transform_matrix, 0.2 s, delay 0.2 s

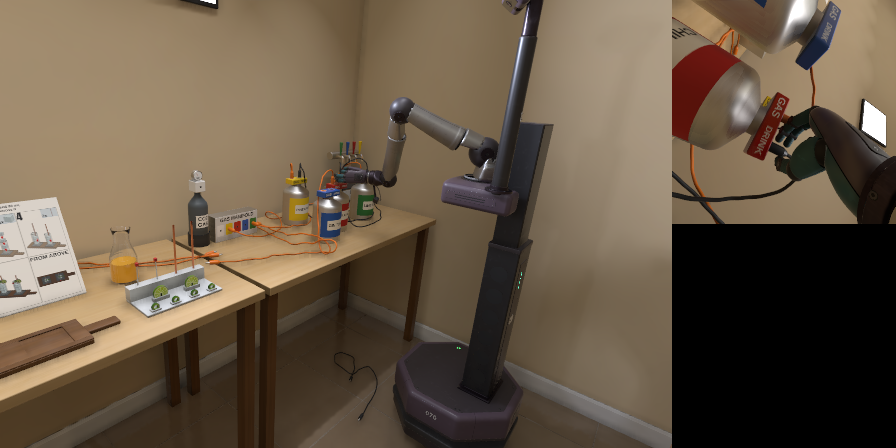R 684 78 1031, 96 -27 -9, 28 96 7, 19, tips 11 30 124, 24 63 125, 6 64 125, -10 43 56, -22 42 51. Base. Camera -448 1542 1390, 58 -75 -30, -77 -63 7
matrix: -0.066 0.278 0.958 0.684 0.090 0.958 -0.271 0.078 -0.994 0.068 -0.088 1.031; gripper: 0.019; thumb: 0.011 0.030 0.124; index: 0.024 0.063 0.125; middle: 0.006 0.064 0.125; ring: -0.010 0.043 0.056; little: -0.022 0.042 0.051
base: 0.000 0.000 0.000

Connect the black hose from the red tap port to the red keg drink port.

matrix: -0.064 0.276 0.959 0.684 0.087 0.959 -0.271 0.076 -0.994 0.066 -0.086 1.032; gripper: 0.020; thumb: 0.014 0.029 0.124; index: 0.024 0.064 0.125; ring: -0.010 0.041 0.062; little: -0.021 0.039 0.058
